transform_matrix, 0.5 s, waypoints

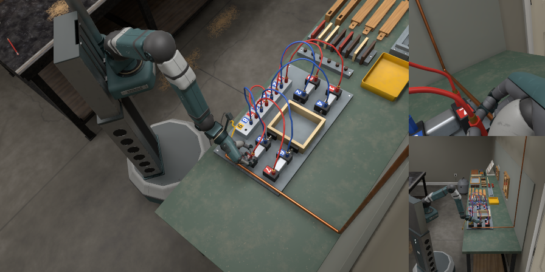R 448 -476 902, 81 -17 -57, -21 -98 0, 1, tips 17 34 106, 19 55 109, 7 45 63. Base. Camera 327 -1014 2100, -3 50 -87, 96 -22 -16
matrix: 0.554 -0.205 0.807 0.448 -0.117 -0.979 -0.169 -0.476 0.824 -0.001 -0.566 0.902; gripper: 0.001; thumb: 0.017 0.034 0.106; index: 0.019 0.055 0.109; middle: 0.007 0.045 0.063
base: 0.000 0.000 0.000

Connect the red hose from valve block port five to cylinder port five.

matrix: 0.552 -0.216 0.805 0.443 -0.120 -0.976 -0.179 -0.478 0.825 0.002 -0.565 0.890; gripper: 0.000; thumb: 0.021 0.052 0.096; index: 0.024 0.032 0.091
